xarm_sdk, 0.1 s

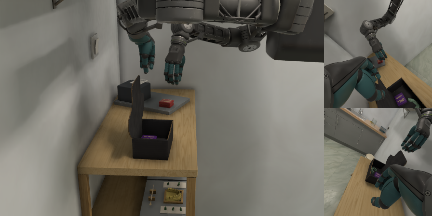R 413 -134 1053, -1 -1 -100, 10 99 -1, 28, tips 15 25 124, 21 69 125, 4 69 126, -12 69 121. L 461 94 1158, -1 -1 -100, -7 100 -1, 34, tips 15 -22 125, 21 -72 125, 4 -71 125, -13 -72 122. Base. Camera 86 1262 1473, 25 -90 -35, -96 -27 -1
right.set_servo_cartesian([412.9, -134.1, 1052.5, -179.7, -0.3, 174.0])
right.set_gripper_position(252)
right.move_thumb(15.3, 25.3, 123.9)
right.move_index(20.8, 68.9, 125.3)
right.move_middle(3.9, 68.7, 125.6)
right.move_ring(-12.4, 69.2, 121.4)
left.set_servo_cartesian([461.1, 94.5, 1158.0, -179.6, -0.8, -175.9])
left.set_gripper_position(305)
left.move_thumb(14.8, -22.1, 124.5)
left.move_index(20.7, -71.8, 125.5)
left.move_middle(4.2, -71.4, 125.2)
left.move_ring(-12.7, -72.0, 121.5)
base.move(0.0, 0.0, 0.0)

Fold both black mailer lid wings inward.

right.set_servo_cartesian([417.1, -126.7, 1054.5, -179.7, -0.3, 177.0])
right.set_gripper_position(250)
right.move_thumb(15.4, 25.0, 124.0)
right.move_middle(3.9, 68.9, 124.8)
right.move_ring(-12.4, 69.1, 121.4)
left.set_servo_cartesian([461.4, 97.7, 1158.0, -179.8, -0.3, -177.9])
left.move_thumb(14.9, -22.1, 124.5)
left.move_index(20.7, -71.9, 125.5)
